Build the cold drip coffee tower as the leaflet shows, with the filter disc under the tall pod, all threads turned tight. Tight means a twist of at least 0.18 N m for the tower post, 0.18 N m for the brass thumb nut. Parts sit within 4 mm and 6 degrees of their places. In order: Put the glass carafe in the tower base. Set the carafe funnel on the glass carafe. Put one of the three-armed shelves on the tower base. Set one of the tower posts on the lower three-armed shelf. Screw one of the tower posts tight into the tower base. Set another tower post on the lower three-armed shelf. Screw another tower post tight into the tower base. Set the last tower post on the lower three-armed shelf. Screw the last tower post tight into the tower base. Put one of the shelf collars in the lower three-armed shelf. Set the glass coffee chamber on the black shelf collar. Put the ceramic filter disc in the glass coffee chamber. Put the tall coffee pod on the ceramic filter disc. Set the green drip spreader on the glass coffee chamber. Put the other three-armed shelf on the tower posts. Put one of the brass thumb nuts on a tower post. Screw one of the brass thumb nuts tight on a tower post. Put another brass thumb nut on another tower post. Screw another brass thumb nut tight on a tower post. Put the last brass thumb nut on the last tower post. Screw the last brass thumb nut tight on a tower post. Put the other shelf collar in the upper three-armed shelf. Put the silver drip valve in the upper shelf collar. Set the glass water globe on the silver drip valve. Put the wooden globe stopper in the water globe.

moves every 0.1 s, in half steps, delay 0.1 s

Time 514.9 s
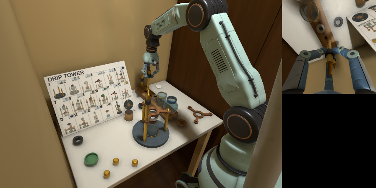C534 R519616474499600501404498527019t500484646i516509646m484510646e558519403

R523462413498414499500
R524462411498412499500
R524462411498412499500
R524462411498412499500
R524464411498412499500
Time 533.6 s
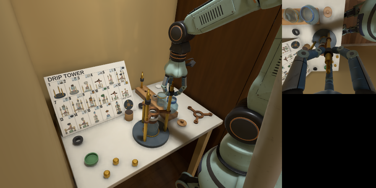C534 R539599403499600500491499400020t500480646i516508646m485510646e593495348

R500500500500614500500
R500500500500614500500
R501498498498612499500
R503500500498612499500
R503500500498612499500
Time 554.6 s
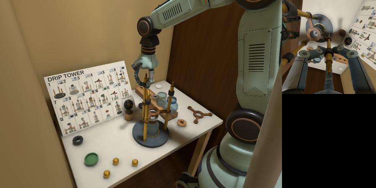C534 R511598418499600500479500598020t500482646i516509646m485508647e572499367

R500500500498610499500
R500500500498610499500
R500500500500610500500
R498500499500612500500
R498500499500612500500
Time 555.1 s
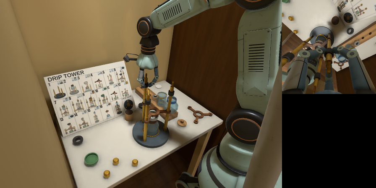C534 R511598417499600499566501575020t500482646i516509646m485508647e572499368

R500500500500610500500
R500500500500610500500
R498500499498610499500
R498500499498604499500
R500500500500564500500
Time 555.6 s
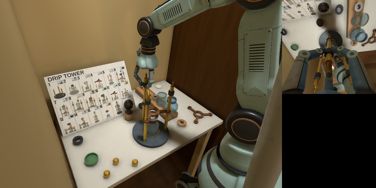C534 R511598417499600499598501479020t500482646i516509646m485509647e572499368

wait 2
R500500500500500500500
hold
Rt500510496i488494494m512492493
R500502500500496500500t500503499i496498498m504497498
R500500500500490500500t500499500i501500500m499501500
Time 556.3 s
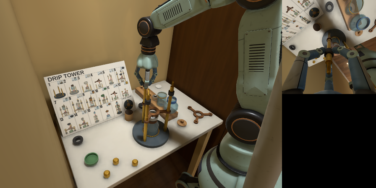C534 R511598417499600500588501453020t500482646i516509646m485508647e572499367

R500500500500478500500t500497500i503501500m497502500
R499500502500460500500t500496500i503502500m497502500
R500500500500430500500i503501500
R500500500500400500500i502501500m497502500
R500500500500388500500
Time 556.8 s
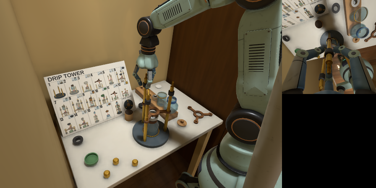C534 R511598417499600499599501484028t500477647i519511647m481510647e572499368

R500500500502384501500
R500500500502384501500i500501500
R500500500500386500500
R500500500500386500500t500499500
R500500500500386500500
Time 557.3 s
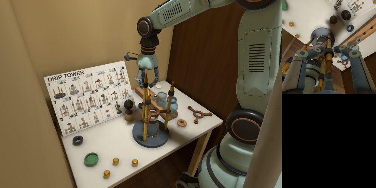C534 R511598417499600500560501580031t500477647i520512647m479512647e572499368

R500500500500384500500
R500500500500386500500
R500500500500386500500
R500500500499386502500
R500500500499384502500
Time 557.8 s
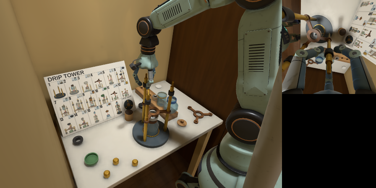C534 R511598417499600500457500590032t500476647i520512647m479512647e572499368

R500500500502386501500
R500500500502384501500
R500500500500386500500
R500500500500384500500
R500500500502384501500
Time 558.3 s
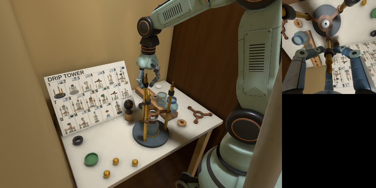C534 R511598417499600499400499503032t500476647i520512647m479512647e572499368

R500500500502384501500
R500500500500386500500
R500500500500386500500
R500500500502384501500
R500500500502386501500
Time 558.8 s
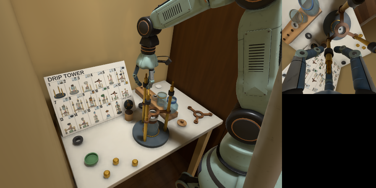C534 R511598417499600499452499412032t500476647i520512647m479512647e572499368

R500500500502386501500
R500500500500386500500
R500500500500394500500
R500500500502432501500
hold
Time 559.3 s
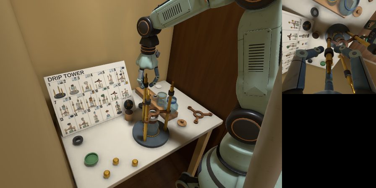C534 R511598417499600499559500419032t500476647i520512647m479512647e572499368

hold
hold
R499500502500504500500t500505500i496497500m505497500
R500500500500510500500
R500500500500516500500t500505500i496497500
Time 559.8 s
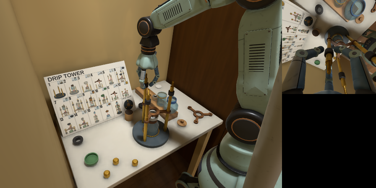C534 R511598417499600500561501421030t500477647i520512647m480511647e572499367

R500500500500520500500t500505500i495497500m505497500
R500500500498532499500t500501499i498499499m502499499
R500500500498546499500t500505497i492496496m507495496
R500502500500574500500t500510495i486493492m513492492
R500500500500600500500t500513494i482491490m517490490
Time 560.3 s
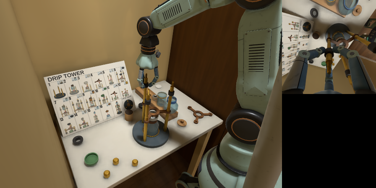C534 R511598417499600499538500407022t500481646i517509647m484510647e572499368

R500498500500608500500m516490491
R500498500498612499500
R500498500498614499500
R500500500498614499500i484492491
R500498500500614500500
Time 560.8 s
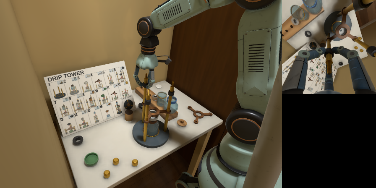C534 R511598417499600499442499419020t500482646i516508646m485509646e572499368

R500498500500616500500
R500500500498614499500
R500498500498612499500
R500498500500612500500
R500500500500614500500
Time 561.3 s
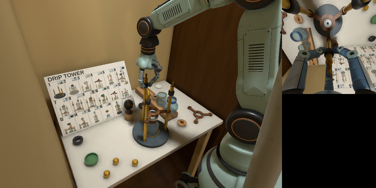C534 R511598418499600499401499513020t500482646i516508646m485509646e572499368

R500498500498612499500
R498498499498614499500
R498500499500614500500
R500498500500614500500
R500498500500612500500
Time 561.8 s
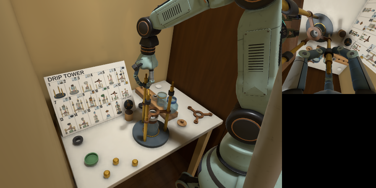C534 R511599418499600500465500594020t500482646i516508646m485508646e572499368

R498498499500612500500
R498498499500612500500
R500498500500612500500
R500498500500612500500
R498500499500614500500
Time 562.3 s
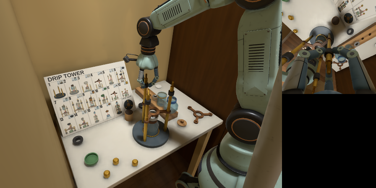C534 R511599417499600500565501576020t500482646i516509646m485509646e572499368

R500498500500614500500
R500498500500614500500
R500500500500612500500
R500498500500604500500
R500498500500566500500
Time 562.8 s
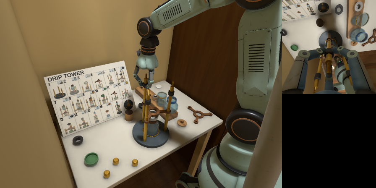C534 R511599417499600500598501478020t500482646i516509646m485509646e572499368

hold
Rt500510496i486493493m513492493
Rt500508497i489495495m511493495
hold
Rm511493494
R500500500500498500500t500504498i494497497m506496497
R500500500500494500500t500500499i500499500m501500500
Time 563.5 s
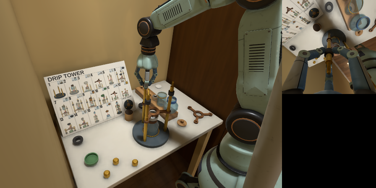C534 R511599417499600500587501452020t500482646i516509646m484509647e572499367

R500500500500484500500t500498500i502501500m498501500
R500500500500472500500t500496500i503502500m497502500
R500500500500446500500
R500500500500412500500i502501500
R500500500500392500500m498501500
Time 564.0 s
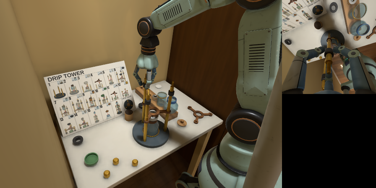C534 R511598417499600500597501474027t500478646i519511647m482510647e572499367

R500500500500384500500i501501500m498501500
R500500500500384500500t500499500
R500500500502384501500
R500500500502386501500
R500500500500384500500
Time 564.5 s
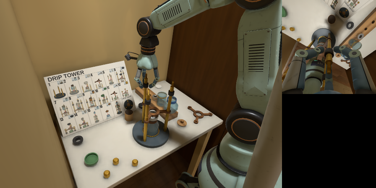C534 R511599417499600500569501572031t500476646i520512647m479511647e572499368

R500500500500386500500
R500500500500384500500
R500500500500384500500
R500500500500384500500
R500500500500384500500
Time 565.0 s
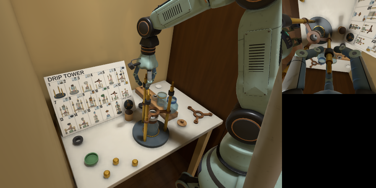C534 R511598417499600500467500594031t500476646i520512647m479512647e572499368

R500500500500384500500
R500500500500384500500
R500500500500386500500
R500500500500384500500
R500500500500386500500
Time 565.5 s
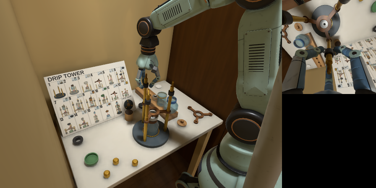C534 R511598417499600500401499513031t500476646i520512647m479512647e572499368

R500500500500386500500
R500500500502384501500
R500500500502386501500
R500500500500384500500
R500500500500384500500
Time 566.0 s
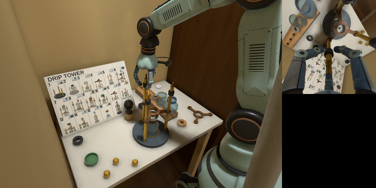C534 R511598417499600500442499418031t500476646i520512647m479512647e572499367

R500500500500384500500
R500500500500384500500
R500500500502384501500
R500500500502410501500
R500500500500458500500
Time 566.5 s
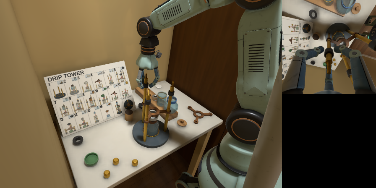C534 R511599417499600500547500412031t500476646i520512647m479512647e572499368

R500500500
hold
hold
R500500500500504500500t500504500i496497500m505498500
R500500500500510500500
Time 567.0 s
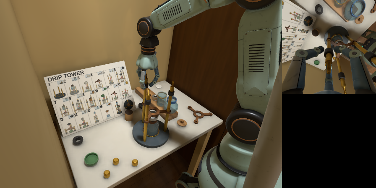C534 R511598417499600500562500422031t500476646i520512647m479511647e572499368

R500500500500516500500t500504500i496497500m505497500
R500500500500520500500t500504500i495498500m505497500
R500500500500532500500t500500501i499500499m501499499
R500500500500546500500t500505498i493497496m507496496
R500500500500574500500t500509495i487493492m513492492
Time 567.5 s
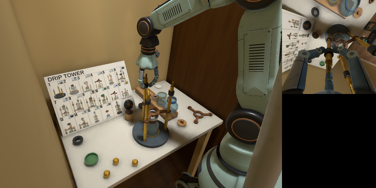C534 R511598417499600500543500410023t500480647i517509647m484510647e572499367

R500500500500600500500t500513493i483491491m517490490
R500500500500612500500m516490491
R500498500498614499500
R500498500498612499500i484492492
R500498500500614500500
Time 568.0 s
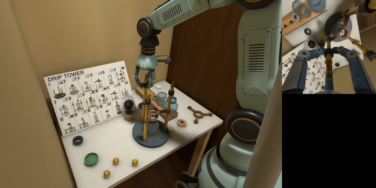C534 R511599417499600500451499413020t500481646i516508646m485509646e572499368

R500498500500614500500
R500498500500614500500
R501498498498612499500
R501498498498614499500
R501498498500614500500
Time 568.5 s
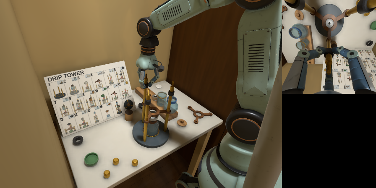C534 R511599417499600499401499512020t500482646i515508646m485509646e572499368

R501498498500614500500
R501498498500614500500
R501498498498614499500
R501498498498612499500
R501498498500614500500t500511495m515489491
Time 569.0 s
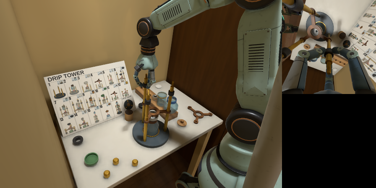C534 R511599418499600500454500589020t500482646i515509646m485510646e572499368

R501498498500614500500
R501498498500614500500
R500498497500614500500
R500498497500612500500
R500498497499612502500
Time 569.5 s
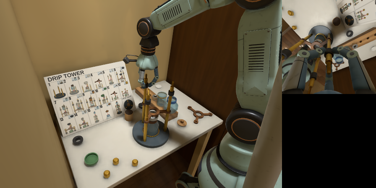C534 R511599418499600500557500582020t500482646i515509646m485509646e572499368

R498498499499612502500
R498498499498612499500
R498498499498614499500
R498500499500614500500
R498498499500606500500
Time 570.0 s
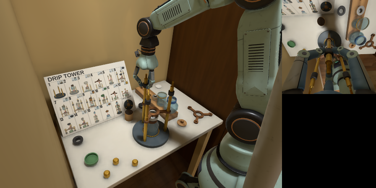C534 R511599417499600499599501489020t500482646i515509646m485509646e572499368

R498498499500564500500
R498500499500522500500
hold
hold
R500498500500494500500t500506497i492496496m507494496
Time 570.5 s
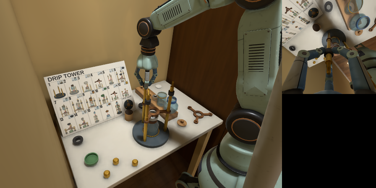C534 R511599417499600500587500451020t500481646i516508646m485509646e572499368

R500498500500488500500t500499500i499500500m501500500
R498498499500476500500t500498500i502501500m498501500
R497500500500460500500t500496500i504502500m497502500
R499500502500432500500
R500500500500404503500t500499500
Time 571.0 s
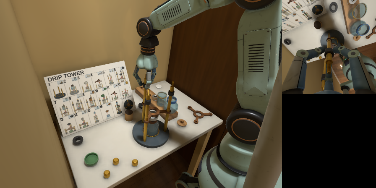C534 R511599417500600500597500474026t500478646i518510646m482510646e572499368

R500500500500390503500
R500500500500388500500i501501500m498501500
R500500500500388500500t500499500
R500500500500390500500m498501500
R502500501502388501500
